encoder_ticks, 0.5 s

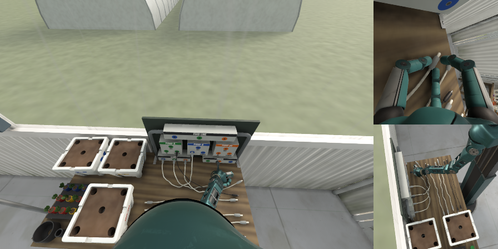R joints 38 10 50 29 -19 59, 415 -334 780, 17 -78 -60, -78 -48 40, 22, tips 0 -19 152, 18 10 152, -17 10 152. Torso joints 801. Base. Camera 107 -7 1694, 67 -7 -74, -10 -100 0
2479,2162,2622,2378,1832,2722,22,0,-19,152,18,10,152,-17,10,152,801,0,0,2048

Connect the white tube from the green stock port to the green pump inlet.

2481,2165,2611,2389,1833,2712,1,0,3,147,17,10,152,2,-1,143,800,0,0,2048
